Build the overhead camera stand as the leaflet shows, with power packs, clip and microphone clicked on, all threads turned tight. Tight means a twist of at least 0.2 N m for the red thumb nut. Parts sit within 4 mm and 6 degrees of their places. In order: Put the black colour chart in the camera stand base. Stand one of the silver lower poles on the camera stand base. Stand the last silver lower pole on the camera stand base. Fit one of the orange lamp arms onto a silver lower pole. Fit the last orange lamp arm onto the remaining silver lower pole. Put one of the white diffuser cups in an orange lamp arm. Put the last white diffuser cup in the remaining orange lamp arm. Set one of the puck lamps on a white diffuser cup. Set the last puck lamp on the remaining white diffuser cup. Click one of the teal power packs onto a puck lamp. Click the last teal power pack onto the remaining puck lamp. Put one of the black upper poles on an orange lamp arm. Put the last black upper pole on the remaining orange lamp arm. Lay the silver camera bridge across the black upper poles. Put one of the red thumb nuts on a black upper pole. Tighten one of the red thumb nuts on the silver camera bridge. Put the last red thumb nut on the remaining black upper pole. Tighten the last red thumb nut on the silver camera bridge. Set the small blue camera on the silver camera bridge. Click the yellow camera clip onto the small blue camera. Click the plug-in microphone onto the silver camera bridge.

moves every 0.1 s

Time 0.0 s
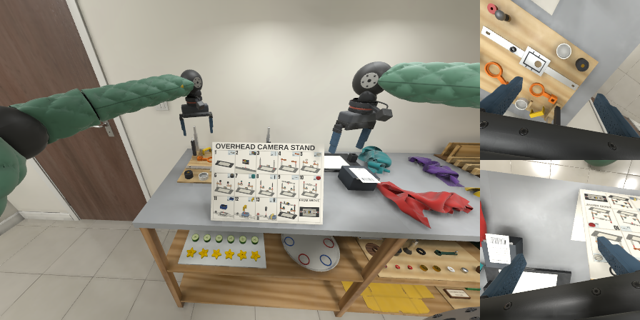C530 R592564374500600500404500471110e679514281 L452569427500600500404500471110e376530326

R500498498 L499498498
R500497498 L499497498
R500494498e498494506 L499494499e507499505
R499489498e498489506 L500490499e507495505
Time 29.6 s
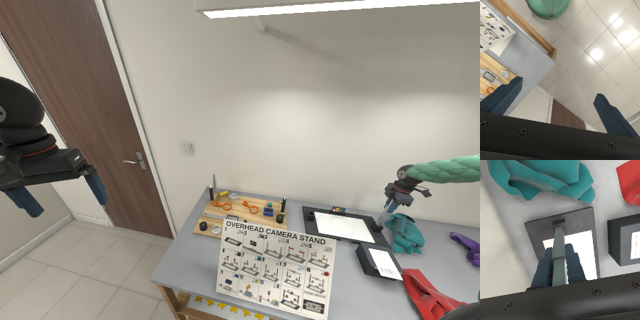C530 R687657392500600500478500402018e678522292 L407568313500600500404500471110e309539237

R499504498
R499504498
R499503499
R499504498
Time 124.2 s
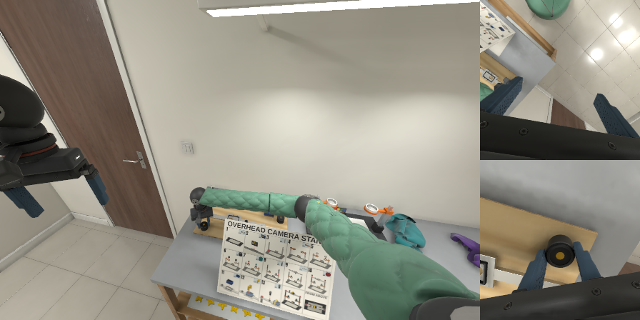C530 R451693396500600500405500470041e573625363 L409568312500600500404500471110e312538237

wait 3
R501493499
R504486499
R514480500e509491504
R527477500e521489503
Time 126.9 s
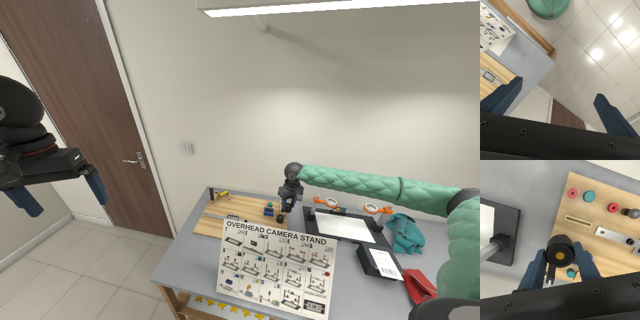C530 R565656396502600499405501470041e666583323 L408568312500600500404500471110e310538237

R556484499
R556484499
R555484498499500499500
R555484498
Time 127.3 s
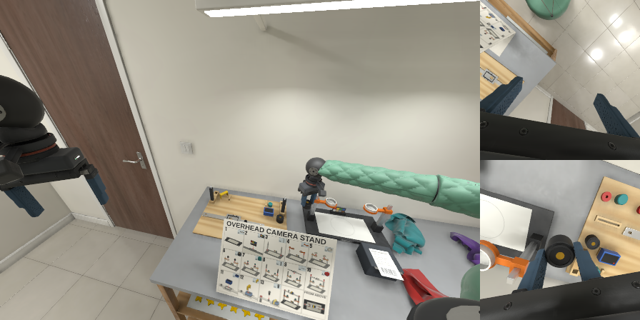C530 R588650396503600499405502470041e676573309 L408568313500600500404500471110e310538237

R554484499
R555484499
R555484499
R554484498500500499500
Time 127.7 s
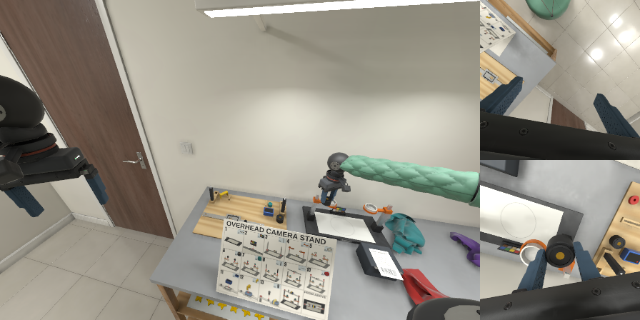C530 R611644396503600499405502470041e683563296 L408568313500600500404500471110e310538237

R555484498
R554485498
R555485499
R555487499e505490484
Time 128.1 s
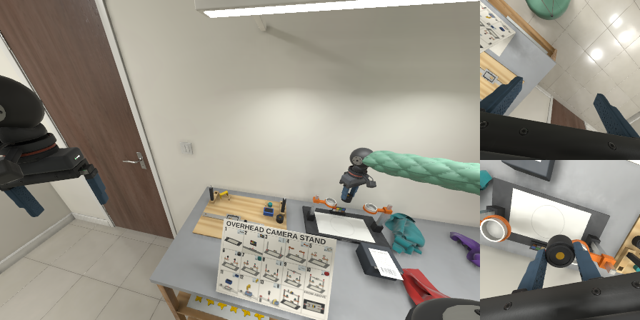C530 R632639396503600498405503470041e686554285 L407568313500600500404500471110e310539237

R551490499500501499500e504495487
R548494499
R543500499
R539505498
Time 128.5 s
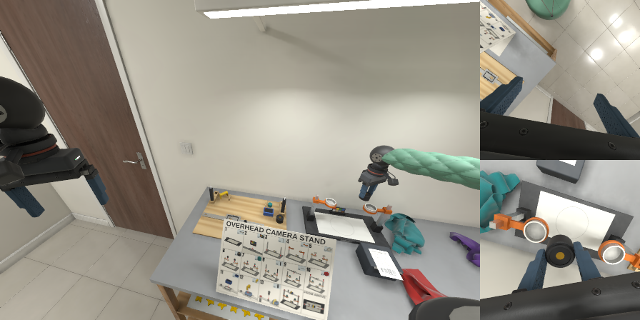C530 R656637396504600498404503471041e688551279 L407568313500600500404500471110e309539237

R533511498501500499500
R526516498
R517520499
R509521499
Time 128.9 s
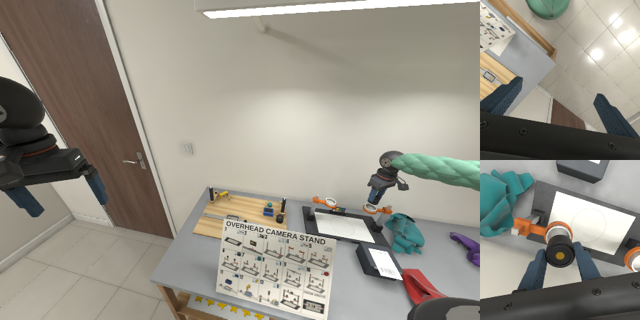C530 R667644396504600499404504471041e688550278 L407568313500600500404500471110e309539237

R503517499
R501509498
R500502498
hold
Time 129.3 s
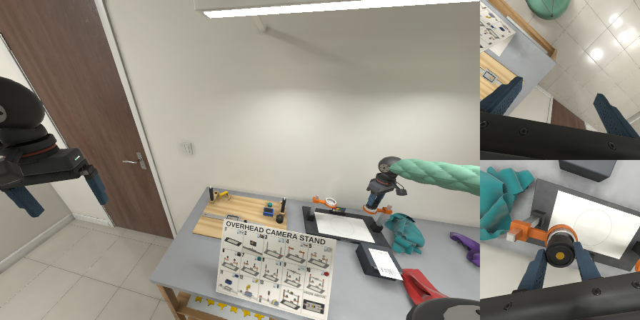C530 R668650396504600499404504471041e688551279 L407569313500600500404500471110e309539237

hold
hold
hold
hold
R498498499
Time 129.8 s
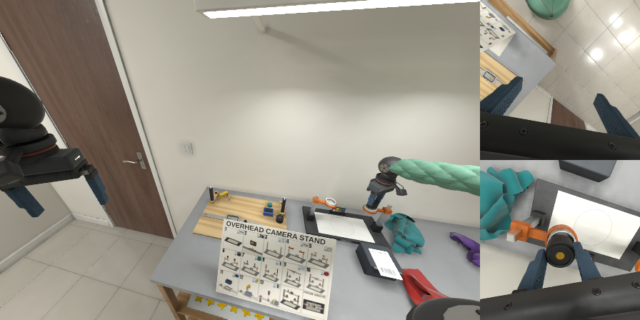C530 R668649396504600499404504471041e688551279 L407568313500600500404500471110e309539237

R497498498
hold
hold
hold
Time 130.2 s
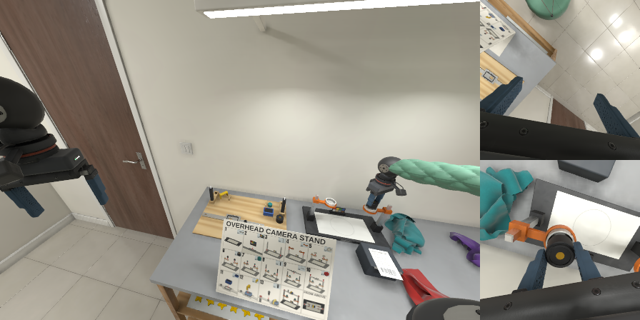C530 R668649396505600499404504471041e688551279 L407568313500600500404500471110e309539237

R499499499
R499501499
R499501499
R499501498
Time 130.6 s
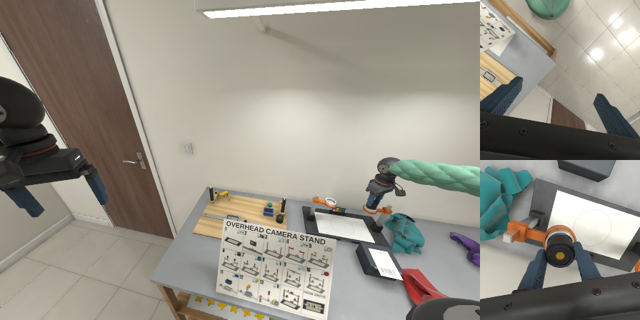C530 R668650396504600499404504471041e688551279 L407568313500600500404500471110e309539237

R499500498
R500500498
R500500499
R499501499
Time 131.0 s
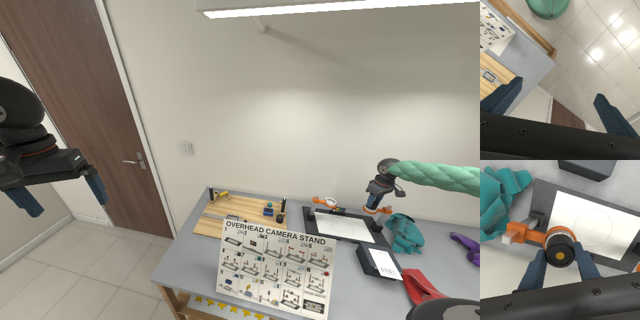C530 R668652396504600499404504471041e688552280 L407568313500600500404500471110e309539237

R499502499
R499503499
R500504498
R500504498
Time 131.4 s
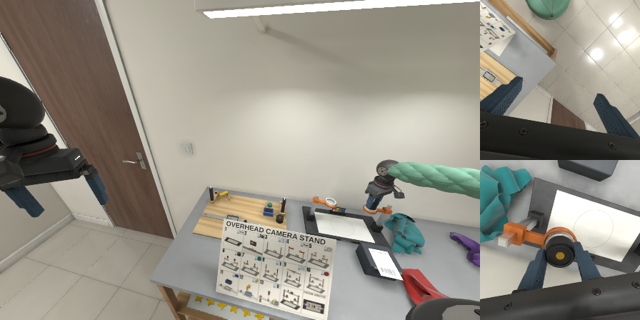C530 R668654396505600499404504471041e688552280 L407568313500600500404500471110e309539237

R499503498
R499502499
hold
hold
hold
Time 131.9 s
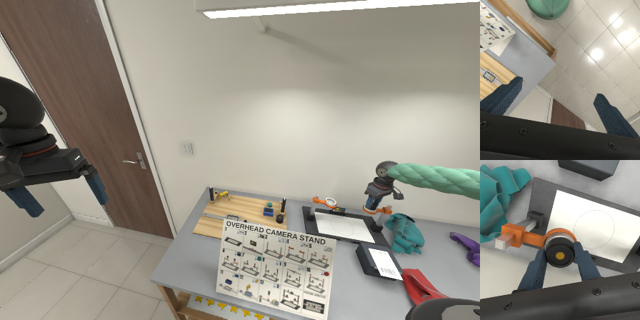C530 R668655396505600499404504471041e688552281 L407569313500600500404500471110e309539237

R499499498500500500516
hold
hold
hold
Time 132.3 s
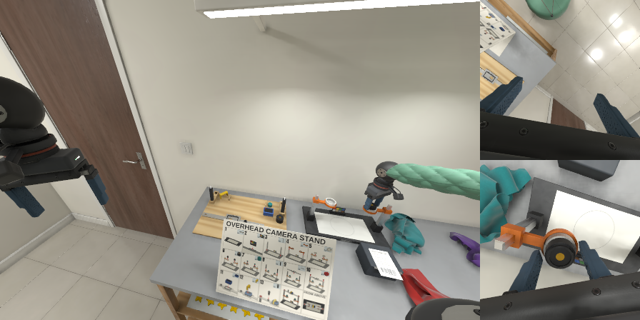C530 R668655396505600499404504471057e687552281 L407568313500600500404500471110e309539237

R499494499
R499488499
R497483498
R493480497500499500500
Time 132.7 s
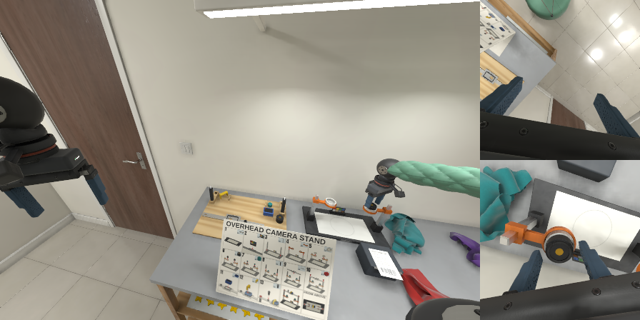C530 R667651396505600499405504471057e688552280 L407568313500600500404500471110e309539237

R483482495500497500496
R469486493500495500500
R459492491500491500500
R455496491500486500500
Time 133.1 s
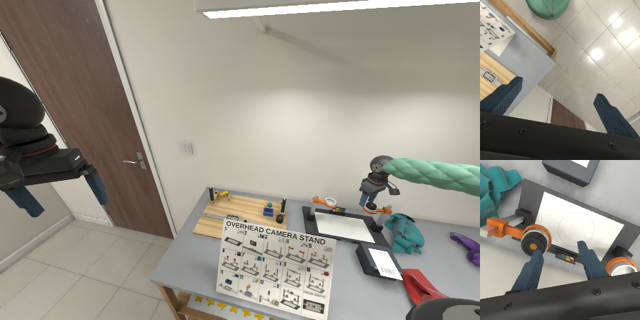C530 R654647393505600499408504461053e688551279 L407568313500600500404500471110e309539237

R455499490499483500500
R457501490499482500500
R458502490499481501500
R458502491500481501500
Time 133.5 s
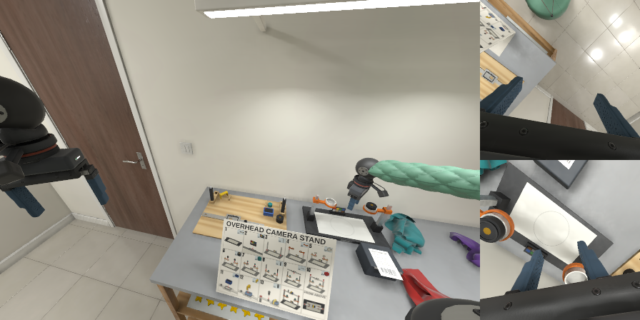C530 R636648390505600499422503437053e687552282 L407569313500600500404500471110e309539237

R458502491500481501500
R459502492499482500500
R458503494499482500500
R457503497500482501500
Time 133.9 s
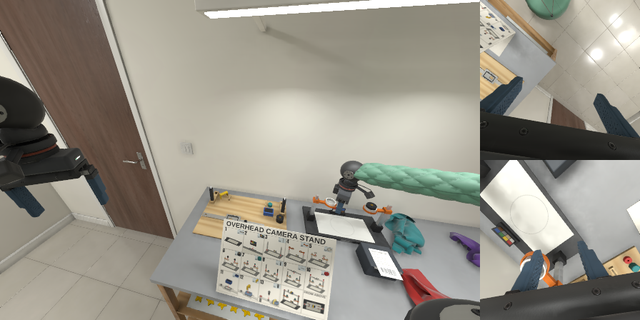C530 R618650387505600500441503419053e686556287 L407568313500600500404500471110e310539237

R458503500500482501500
R457503504499481501500
R459503508499481500500
R459503512500481500500
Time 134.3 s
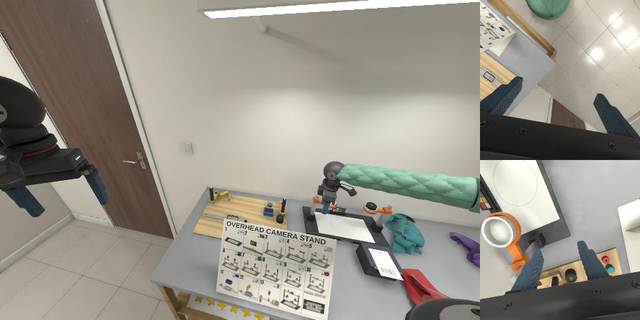C530 R601652390504600500466501406053e682565297 L407568313500600500404500471110e310539237

R461503514500482501500e483523535
R462504515500482501500
R460505517500481501500
R461508515500481501500
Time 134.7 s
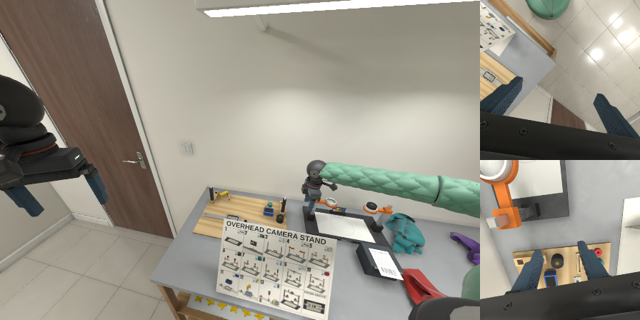C530 R585654397502600500492500400053e676573310 L408568313500600500404500471110e310538237

R463510515500481501500
R465513514500482500500
R467516513500483500500
R470520512500483501500
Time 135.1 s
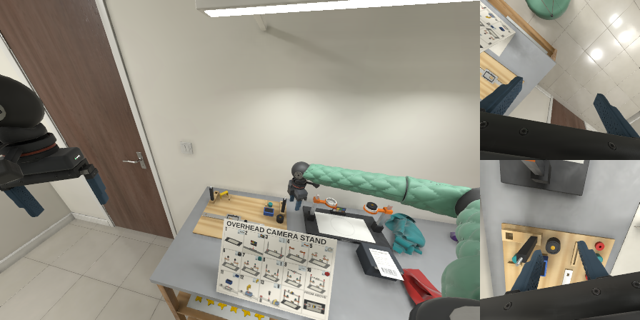C530 R571661403502600500519500402053e667582322 L408568312500600500404500471110e310538237

R472523510500483501500
R477526509500484501500
R481528507500486501500
R486529505500490500500
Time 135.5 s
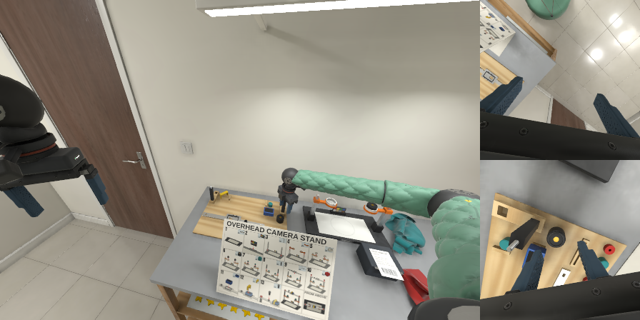C530 R562673407500600499540499408053e659590329 L408568312500600500404500471110e310538237

R490529503501493500500
R495526501501495500500
R497521499
R498513499
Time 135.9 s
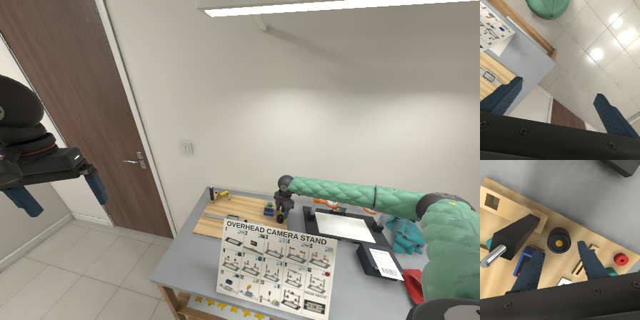C530 R560683408500600500545500411053e656595332 L408568312500600500404500471110e310538237

R499506499
R500501499
hold
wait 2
R500503500
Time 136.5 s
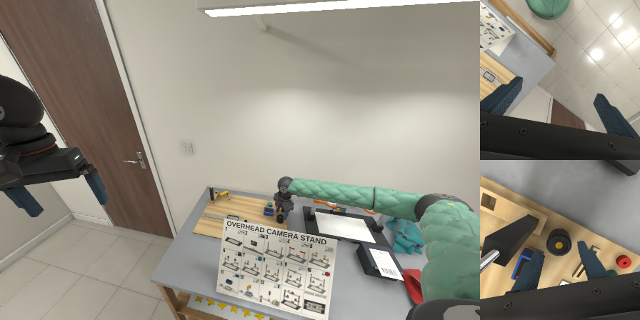C530 R560685408500600500545500411053e655596332 L408568312500600500404500471110e310538237

R500508500500500501500
R500512499e493505505
R500513500
R499511500
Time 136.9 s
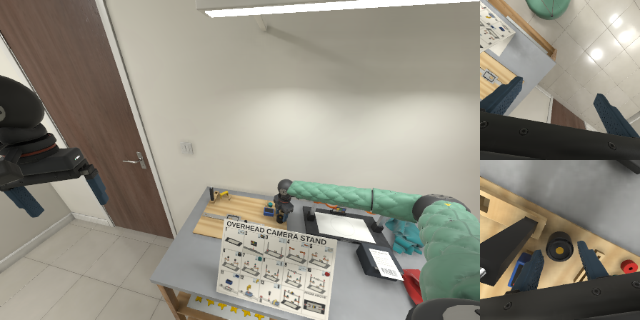C530 R560690409500600500545500411053e654597332 L408568312500600500404500471110e310538237

R499508498
R500503499
R501501499
hold
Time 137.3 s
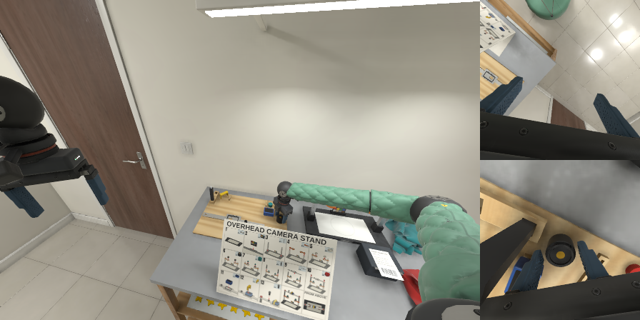C530 R559693409500600500545500411053e654599332 L408568312500600500404500471110e310538237

R500499498500500500460
R500499498500500500460
R500499499500500500460
R500498499500500500460
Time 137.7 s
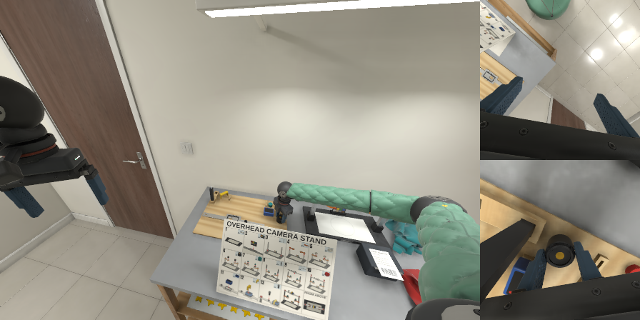C530 R560693409499600500545500411041e654599332 L408568312500600500404500471110e310538237

R500498499500500500490
R500498499500500500490
R500498499500500500490
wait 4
R499492499
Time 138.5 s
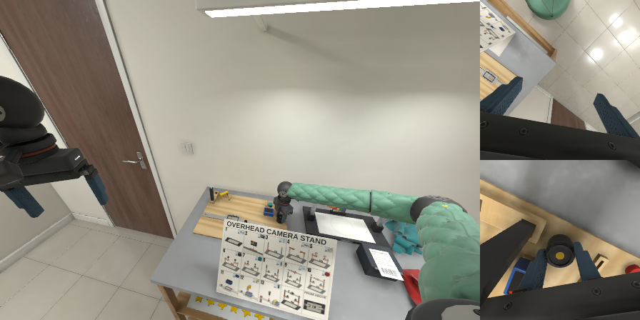C530 R560693409499600499545500411041e654599332 L408568312500600500404500471110e310538237

R500484499
R501471499
R502460499
R503451499501501500500
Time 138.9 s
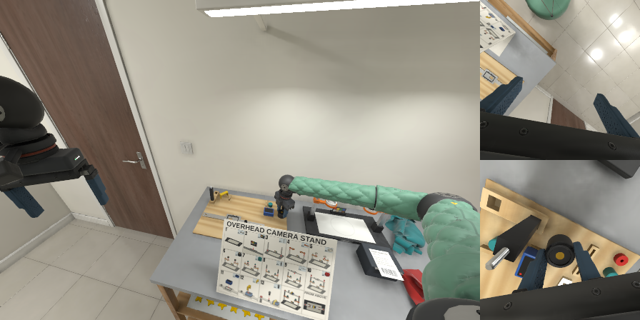C530 R560680409499600500545500411041e656595331 L408568312500600500404500471110e310538237

R506449498500502500500
R510448498500503501500
R513451499500503501500e509481496
R517455499500503501500
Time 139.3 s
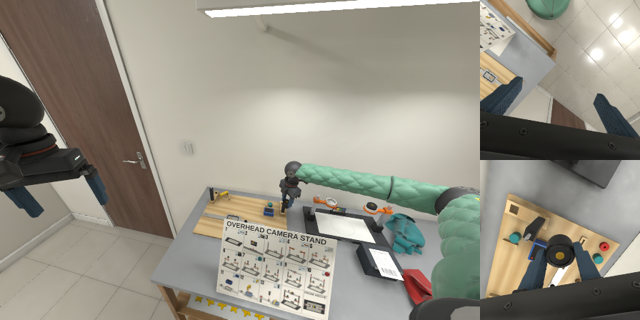C530 R565660409498600501542501409041e662586328 L408568312500600500404500471110e310538237

R520459498
R524464498500502500500
R527468498500503500500
R529473497
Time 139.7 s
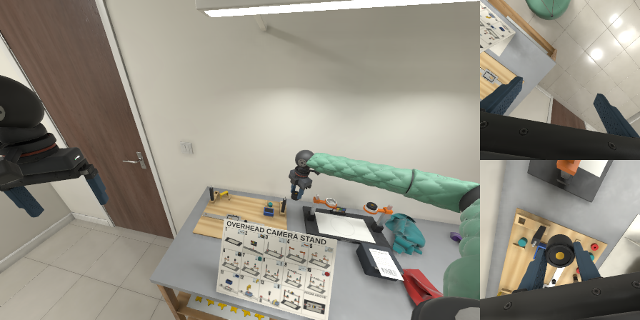C530 R575645408498600501538502408041e668578322 L408568312500600500404500471110e310538237

R532476497500502501500
R536480497500502501500
R541483497500503500500
R545485497500503500500
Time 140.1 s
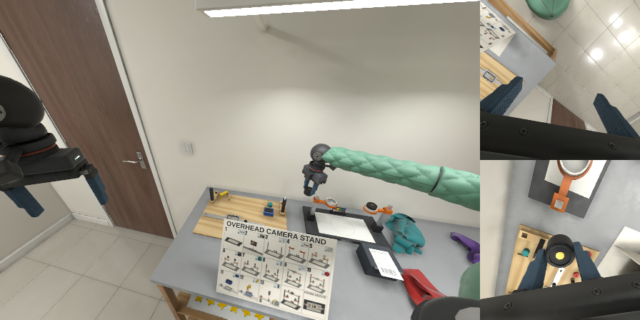C530 R589639408497600501536502407041e675572312 L408568312500600500404500471110e310538237

R548486497500503501500
R546489497500502501500
R545494497500502500500
R539501497500502500500
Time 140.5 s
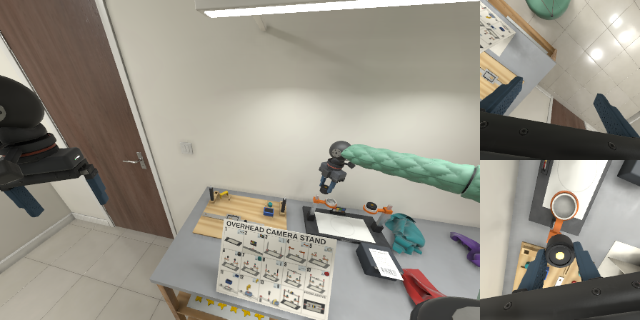C530 R611635407496600501532502405041e681565301 L408568313500600500404500471110e310538237

R534507497500502500500
R526514498501502500500
R519520498
R511522498
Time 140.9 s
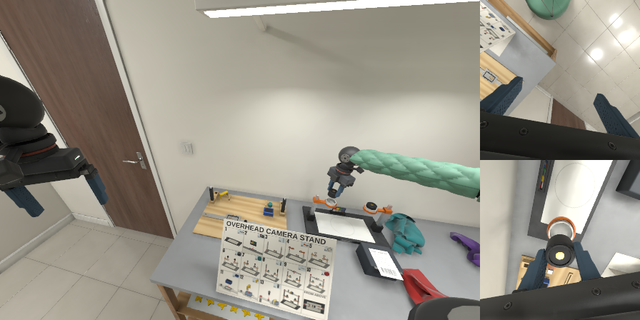C530 R621643407495600501530503405041e683562296 L407568313500600500404500471110e309539237

R505520498
R502515498500500500500
R500508499
R499502498
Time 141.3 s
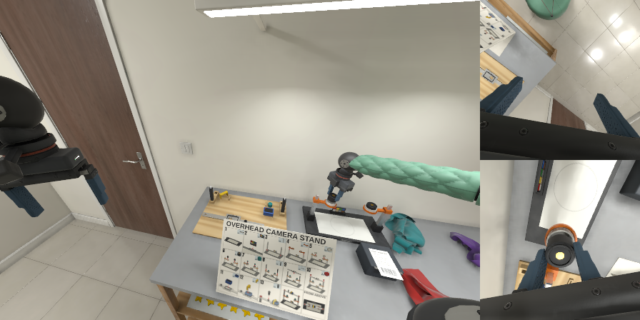C530 R622649406495600501530503405041e683563296 L407568313500600500404500471110e309539237

R499500498
hold
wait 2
R500499499
R500500499
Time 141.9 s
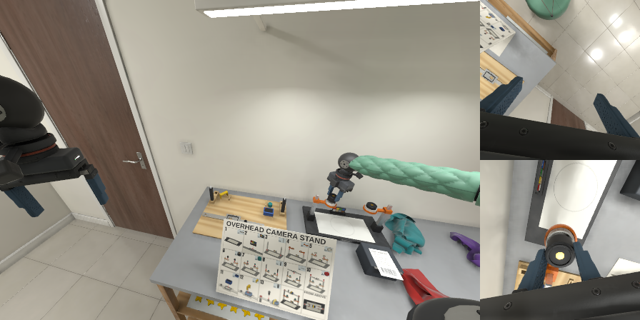C530 R622649406495600501530503405041e683564296 L407568313500600500404500471110e310539237

R499501498
R499501498
R499501498
R499500499
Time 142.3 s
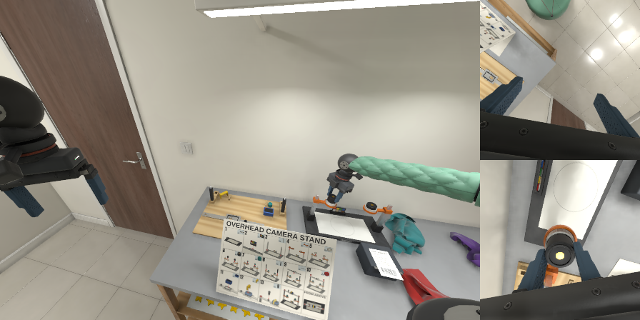C530 R622651406495600501530503405041e682564297 L407568313500600500404500471110e310539237

R499500499
R499501499
R500501498
R500501498
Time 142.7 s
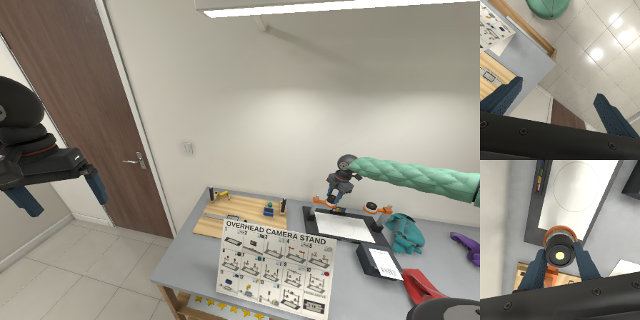C530 R622652406495600501530503405041e682564297 L407568313500600500404500471110e310539237

R499502499
R499504499
R499504499
R499503499
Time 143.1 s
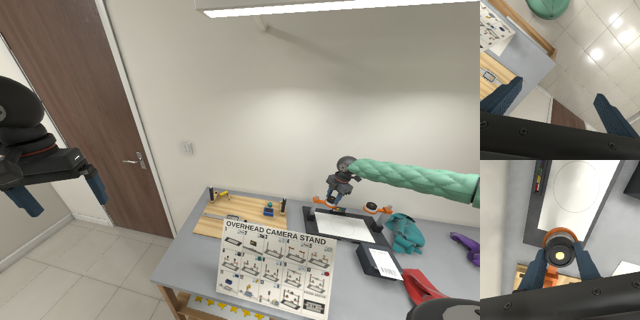C530 R622654407495600501530503405041e682565297 L407568313500600500404500471110e310539237

R499502498
R499501498
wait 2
R499499499
hold
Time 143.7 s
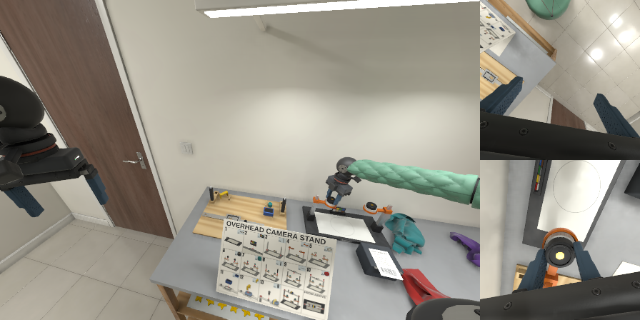C530 R622655407495600501530503405041e682565298 L407568313500600500404500471110e310539237

R499499499500500500516
hold
hold
hold
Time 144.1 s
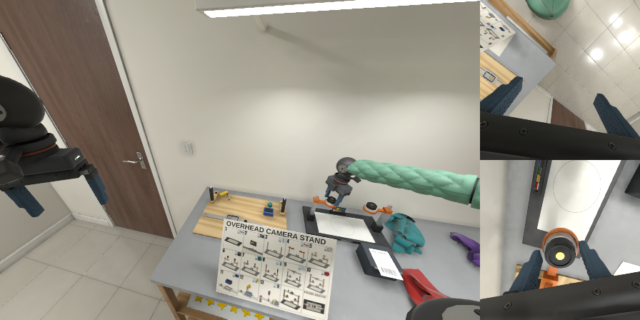C530 R622655407495600501530502405057e682565298 L407568313500600500404500471110e310539237

hold
R500492498
R499486498
R498477498
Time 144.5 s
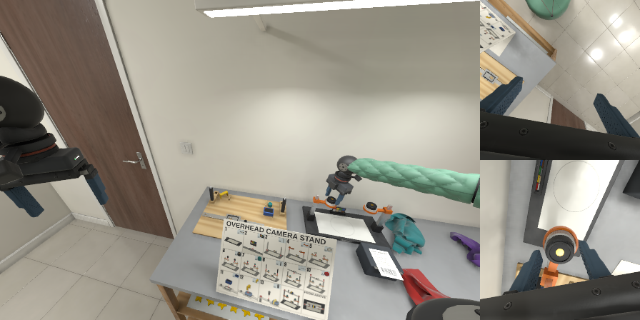C530 R622652406495600501530503405057e682564297 L407568313500600500404500471110e309539237

R497470498500501500496
R493468496
R488473494500502500500
R481481491500503500500
